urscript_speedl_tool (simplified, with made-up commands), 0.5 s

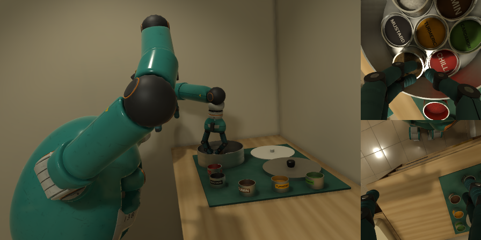R -56 164 797, 0 100 0, 22 0 97, 126, tips 0 -75 146, 12 74 147, -12 74 147. L 98 404 1203, -12 99 6, 90 13 -42, 11, tips 0 15 144, 12 -14 146, -12 -14 146. Base. Camera 476, -2 21 98, 99 10 0

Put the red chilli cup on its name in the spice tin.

right: speedl(in_tool([0.000, 0.000, 0.000, 0.00, 0.00, 0.00]), a=5)
right: rq_move(0)
right: set_thumb([0.000, 0.000, 0.000])
right: set_index([0.000, 0.000, 0.000])
right: set_middle([0.000, 0.000, 0.000])
left: speedl(in_tool([-0.144, 0.080, -0.063, 0.00, -0.07, -0.45]), a=5)
left: rq_move(224)
left: set_thumb([0.000, 0.002, 0.001])
left: set_index([0.000, 0.000, 0.000])
left: set_middle([0.000, 0.000, 0.000])
set_base([0.000, 0.000, 0.000])
